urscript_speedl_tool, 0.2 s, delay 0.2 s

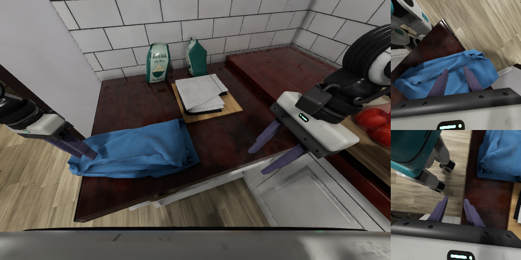R 173 318 154, -26 96 -8, -29 0 96, 51. L -367 391 206, 16 99 -3, -97 17 18, 48. Base. Head 0 52. Camera 1322, 0 78 62, 100 0 0

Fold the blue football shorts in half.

speedl(in_tool([0.000, 0.000, 0.000, 0.00, 0.00, 0.00]), a=5) # right
rq_move(154) # right
speedl(in_tool([0.025, 0.066, -0.001, -0.18, -0.13, -1.23]), a=5) # left
rq_move(158) # left
set_base([0.000, 0.000, 0.00])
set_head([0.00, 0.00])
